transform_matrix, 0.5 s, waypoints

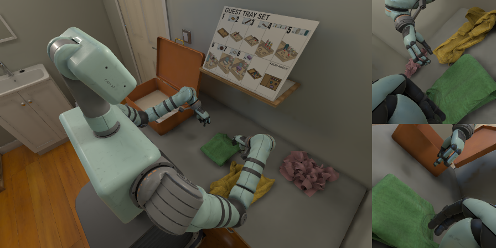R 486 -128 104, 4 10 -99, 31 95 11, 39, tips 12 14 105, 18 65 105, 3 66 105. L 471 92 121, 2 -10 -100, -24 97 -10, 0, tips 18 -37 68, 15 -40 104, 5 -36 63. Base. Camera -16 -378 836, 42 55 -72, 75 -66 -7
right matrix: -0.951 0.306 0.039 0.486 0.309 0.946 0.099 -0.128 -0.007 0.106 -0.994 0.104; gripper: 0.039; thumb: 0.012 0.014 0.105; index: 0.018 0.065 0.105; middle: 0.003 0.066 0.105
left matrix: -0.971 -0.238 0.019 0.471 -0.239 0.966 -0.095 0.092 0.005 -0.097 -0.995 0.121; gripper: 0.000; thumb: 0.018 -0.037 0.068; index: 0.015 -0.040 0.104; middle: 0.005 -0.036 0.063
base: 0.000 0.000 0.000

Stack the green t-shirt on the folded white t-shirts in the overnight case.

right matrix: -0.951 0.306 0.039 0.486 0.309 0.946 0.098 -0.128 -0.007 0.106 -0.994 0.104; thumb: 0.013 0.013 0.105
left matrix: -0.971 -0.239 0.019 0.472 -0.239 0.966 -0.095 0.092 0.005 -0.097 -0.995 0.121; gripper: 0.049; thumb: 0.014 -0.002 0.104; index: 0.015 -0.081 0.106; middle: 0.003 -0.070 0.102
